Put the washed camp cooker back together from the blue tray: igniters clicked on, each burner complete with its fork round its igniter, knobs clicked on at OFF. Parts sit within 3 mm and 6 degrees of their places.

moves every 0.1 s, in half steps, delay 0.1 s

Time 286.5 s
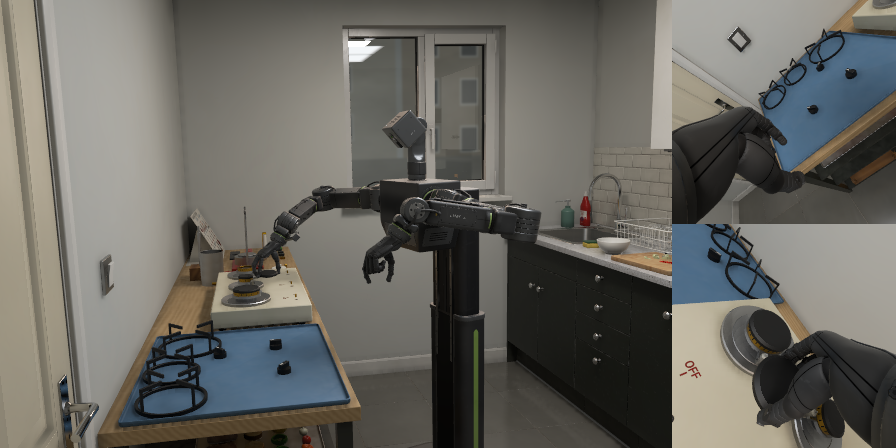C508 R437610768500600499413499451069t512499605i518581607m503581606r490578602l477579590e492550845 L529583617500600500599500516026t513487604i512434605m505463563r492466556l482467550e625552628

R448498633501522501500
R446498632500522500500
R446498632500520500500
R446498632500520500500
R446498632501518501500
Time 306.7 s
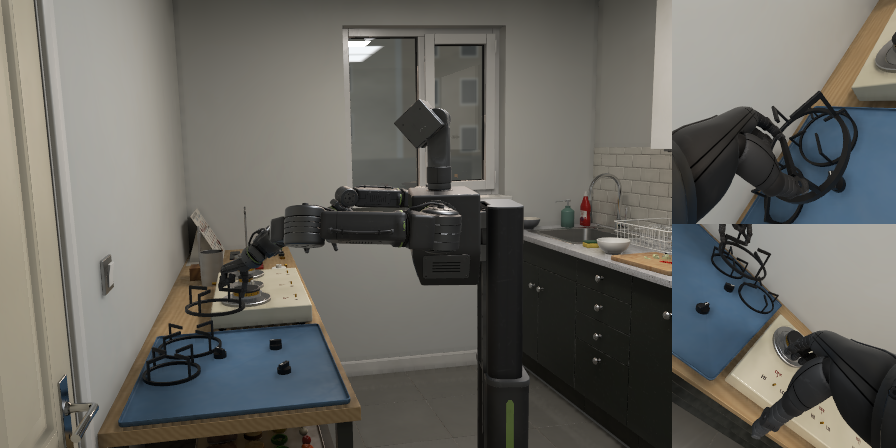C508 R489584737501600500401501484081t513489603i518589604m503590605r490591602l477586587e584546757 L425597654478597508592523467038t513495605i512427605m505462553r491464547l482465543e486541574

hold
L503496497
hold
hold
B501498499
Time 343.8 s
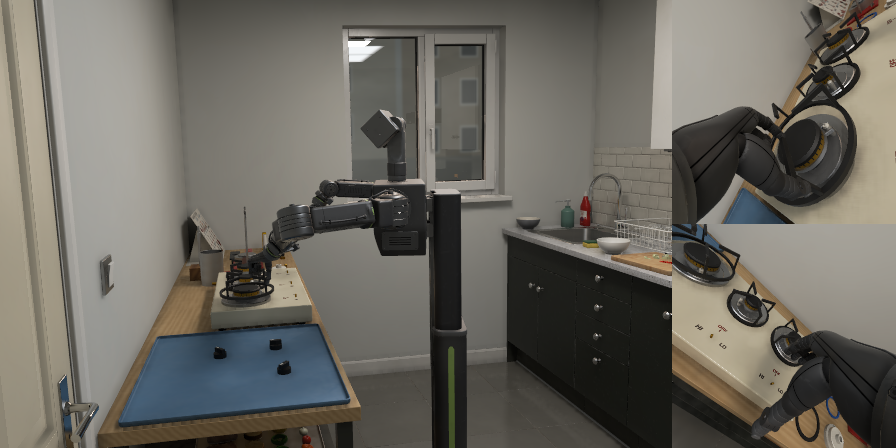C508 R473584837501600500401501485081t513489603i518589604m503590605r490591602l477586587e568547857 L434608735481597514579523444041t514498605i513427605m505462553r492465547l482465543e475549644

hold
L500498497498498504500
L499502499496500504500t501464494r500499500
L499506499494500506500
L501508499496500504500
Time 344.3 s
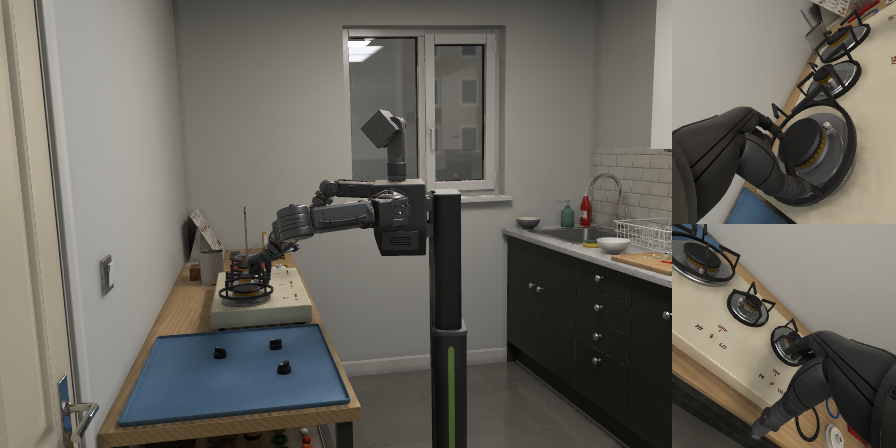C508 R473584837501600500401501485081t513489603i518589604m503590605r490591602l477586587e568547857 L434608735480597512579523443041t514498605i513427605m505462553r492465547l482465543e475549644

L503510497
L503510497
L503512497
L503510497
L503512497
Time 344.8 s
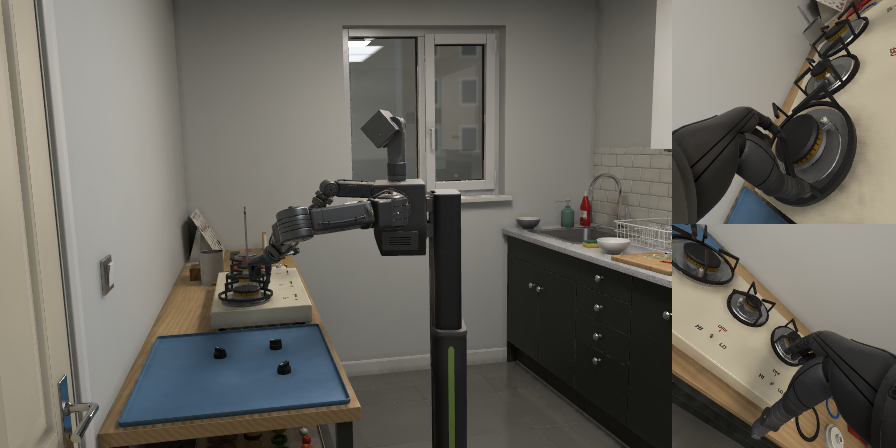C508 R473584837501600500401501485081t513489603i518589604m503590605r490591602l477586587e568547857 L433611735479597510579523443041t513498605i514427605m505462553r492464547l482465543e475550645

L503510497
L503510497
L503510497
L503510497
L501510499
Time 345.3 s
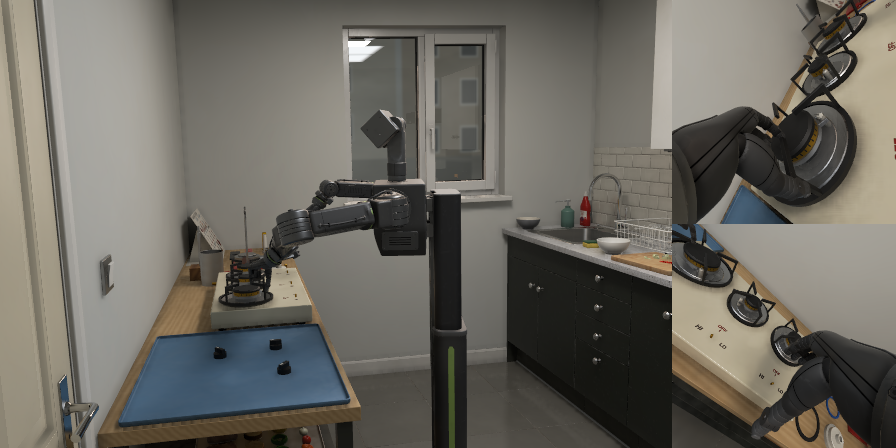C508 R473584837501600500401501485081t513489603i518589604m503590605r490591602l477586587e568547857 L434614734479597510579523443041t513498605i514427605m505462553r492464547l482465543e475552645

L501506499
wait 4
L503500497500500500500t501481500i500518499
Lt500501500i500501500
Li500499500
Lt500501500i500498500
Lt500501500i500498500
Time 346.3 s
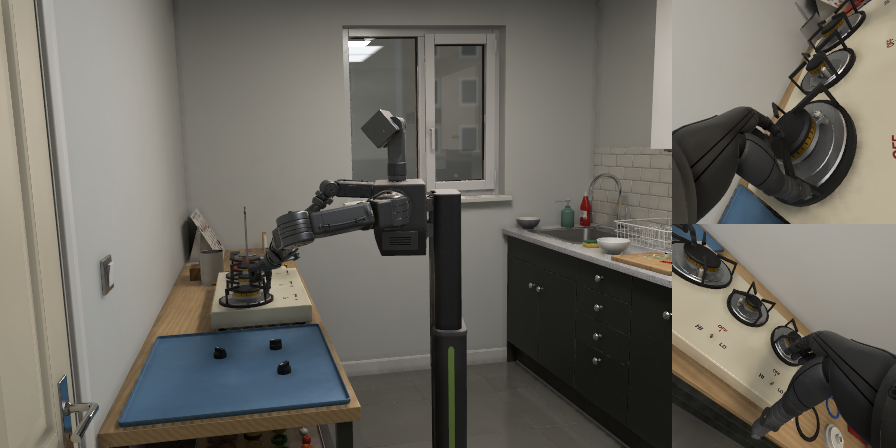C508 R473584837501600500401501485081t513489603i518589604m503590605r490591602l477586587e568547857 L434615735479597510579522443044t513500605i513425605m505462553r492464547l482465543e475554646

Lt500502500i500498500
L501498499t500505500i500493500m500501504r500500502l500502502
Lt500503500i500494500m500502506r500501503l501502503
Lt500501500m500502506r500502506l500502504
Lm500500505
Lm500500504r500500503
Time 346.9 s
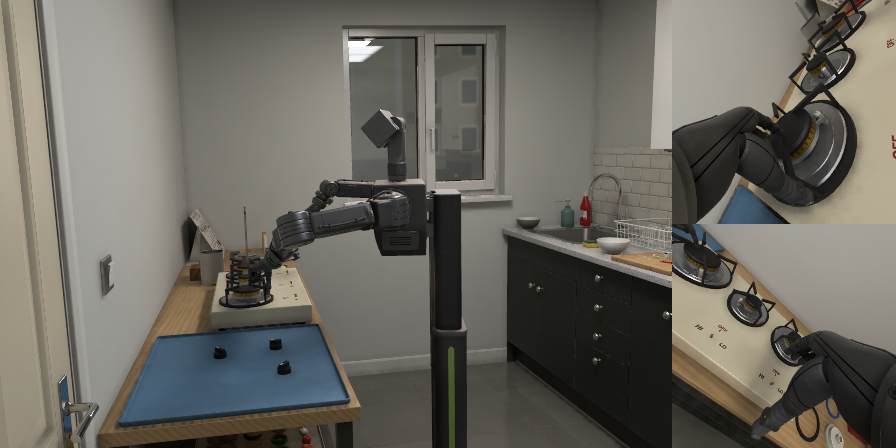C508 R473584837501600500401501485081t513489603i518589604m503590605r490591602l477586587e568547857 L433615735479597510579523443051t513504605i513417605m505464559r492466551l482467546e475554646

Lr500500503l501500501
Lm500500502r500500502l501500501
Ll500500501
L503494497r500500501l500500501
L503488497l500500502
L503470497
L502448496500502500500e499460499
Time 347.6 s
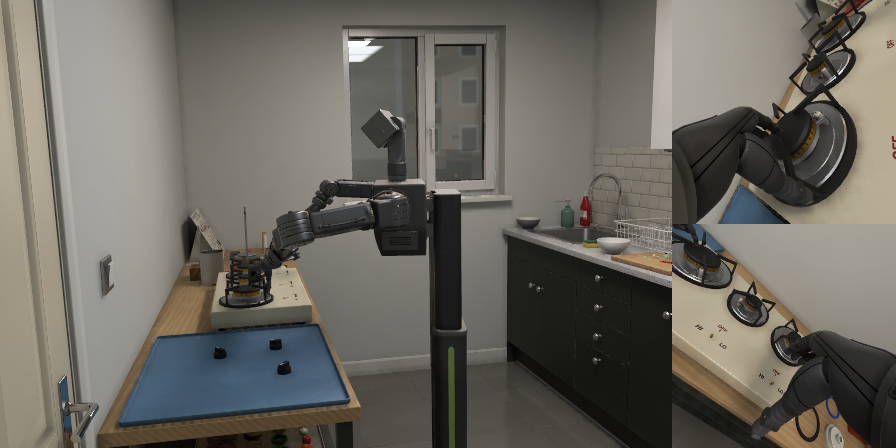C508 R473584837501600500401501485081t513489603i518589604m503590605r490591602l477586587e568547857 L434615735479597510579523443050t513504605i513417605m505464562r492466555l482467549e475553646

L508432476497506500500t500495500i500506500
L520430440494512497500t500489500i500511500
L530446402493518496500t500489500i500512500
L539468373493524493500t500496500i500504500
L544488361492530491500t500485499i500514499m500500498r500500498l500500499e587458389
